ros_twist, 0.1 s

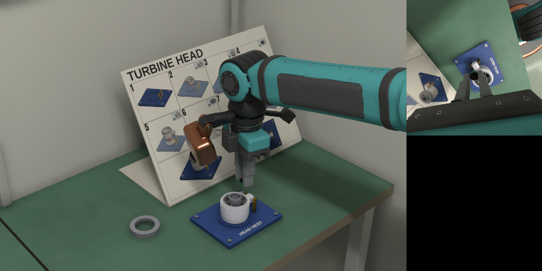R 365 -110 91, 0 -1 -100, -82 57 0, 19. Camera -79 820 787, 43 -75 -50, -87 -50 -1

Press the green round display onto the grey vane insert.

twist: {linear: {x: 0.004, y: 0.050, z: -0.021}, angular: {x: 0.00, y: 0.00, z: 0.00}}
gripper: {position: 0.010}
